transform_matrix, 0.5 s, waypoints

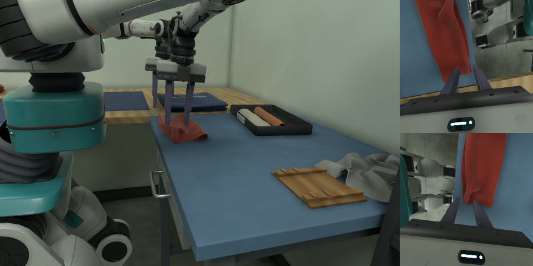R 333 7 883, -7 6 -100, 100 -5 -7, 43. L 328 221 884, -7 -5 -100, -100 7 7, 42. Base. Camera 163 -715 1087, 30 90 -31, 95 -31 3
right matrix: 0.058 0.996 -0.069 0.333 0.997 -0.054 0.060 0.007 0.056 -0.072 -0.996 0.883; gripper: 0.043
left matrix: -0.061 -0.995 -0.073 0.328 -0.996 0.065 -0.055 0.221 0.060 0.070 -0.996 0.884; gripper: 0.042
base: 0.000 0.000 0.000

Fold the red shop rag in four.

right matrix: 0.057 0.996 -0.068 0.335 0.997 -0.053 0.057 0.005 0.054 -0.071 -0.996 0.904
left matrix: -0.061 -0.995 -0.073 0.332 -0.996 0.065 -0.054 0.223 0.059 0.070 -0.996 0.905; gripper: 0.045
